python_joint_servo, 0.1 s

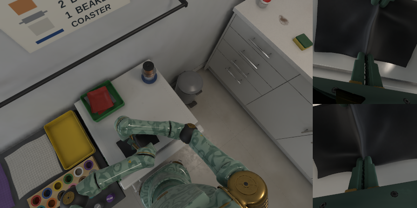R joints 54 7 -54 81 97 -139 -72, 473 -40 885, -6 -1 -100, 1 100 -1, 2. L joints 77 7 -98 105 90 -106 135, 371 -38 890, 21 -1 -98, -1 -100 1, 4. Torso joints 353. Base. Camera 307 -72 1795, 25 -18 -95, -58 -82 0
right.servo_j([0.943, 0.114, -0.939, 1.418, 1.700, -2.418, -1.262])
right.gripper.move(0.002)
left.servo_j([1.341, 0.121, -1.707, 1.840, 1.578, -1.852, 2.350])
left.gripper.move(0.004)
torso.move(0.353)
base.move(0.000, 0.000, 0.000)

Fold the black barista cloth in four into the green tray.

right.servo_j([0.978, 0.126, -0.955, 1.437, 1.774, -2.454, -1.207])
right.gripper.move(0.000)
left.servo_j([1.375, 0.120, -1.697, 1.857, 1.624, -1.870, 2.368])
left.gripper.move(0.000)
